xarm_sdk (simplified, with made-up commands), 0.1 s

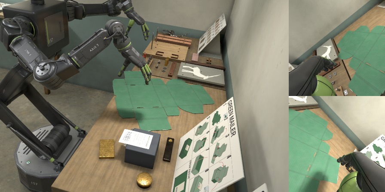R 572 -188 1028, -10 -1 -99, 97 22 -10, 96, tips 15 -12 123, 21 106 124, 4 106 125, -13 107 122, -28 104 102. L 470 219 1066, -2 0 -100, -100 -4 2, 96, tips 15 12 123, 21 -106 124, 4 -106 125, -13 -107 122, -28 -104 102. Base. Camera 777 -1059 1507, -14 83 -54, 97 23 10
right.set_servo_cartesian([571.5, -188.0, 1027.5, -174.1, -0.6, 102.6])
right.set_gripper_position(850)
right.move_thumb(15.0, -12.1, 123.0)
right.move_index(21.1, 105.7, 124.2)
right.move_middle(4.0, 106.4, 125.3)
right.move_ring(-12.5, 106.8, 121.6)
right.move_little(-28.2, 104.4, 102.2)
left.set_servo_cartesian([470.4, 218.8, 1066.2, 179.1, -0.2, -87.5])
left.set_gripper_position(850)
left.move_thumb(15.0, 12.0, 123.1)
left.move_index(21.1, -105.7, 124.2)
left.move_middle(4.0, -106.2, 125.3)
left.move_ring(-12.5, -106.9, 121.5)
left.move_little(-28.1, -104.4, 102.2)
base.move(0.0, 0.0, 0.0)

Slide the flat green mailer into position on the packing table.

right.set_servo_cartesian([606.9, -177.9, 997.2, -174.2, -0.5, 102.6])
right.move_thumb(14.9, -12.0, 123.1)
right.move_index(21.1, 105.6, 124.3)
right.move_middle(3.9, 106.3, 125.3)
right.move_ring(-12.6, 106.7, 121.6)
right.move_little(-28.2, 104.3, 102.2)
left.set_servo_cartesian([488.7, 215.3, 1025.7, 177.8, -0.4, -81.5])
